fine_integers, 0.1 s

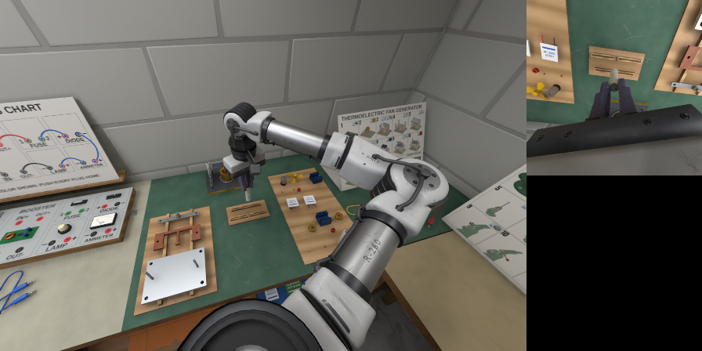R 677 -26 149, -1 0 -100, -47 88 0, 14. Base. Camera 252 -13 593, 72 -11 -69, -15 -99 0
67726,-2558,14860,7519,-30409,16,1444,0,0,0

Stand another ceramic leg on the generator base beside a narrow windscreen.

71700,1432,14847,7540,-30479,18,774,0,1,0
